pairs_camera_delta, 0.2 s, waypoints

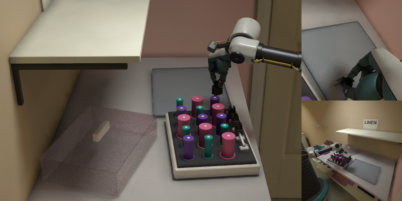R 213 -60 1601, 2 88 48, -47 -41 78, 5, tips 15 32 124, 16 60 125, 6 44 67, -10 41 59, -21 40 54. Base. Camera 826, -3 -88 -47

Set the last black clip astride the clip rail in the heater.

position x=-1 y=-8 z=-49 rotation rx=-0.7 ry=-8.2 rz=-4.8 grip=-5 thumb thumb_x=+1 thumb_y=+11 thumb_z=-4 index index_x=+2 index_y=-11 index_z=-4 middle middle_x=+0 middle_y=+0 middle_z=-3 ring ring_x=+0 ring_y=+1 ring_z=-3 little little_x=+0 little_y=+1 little_z=-2 | base forward=+0 left=+0 turn_left=+0.0
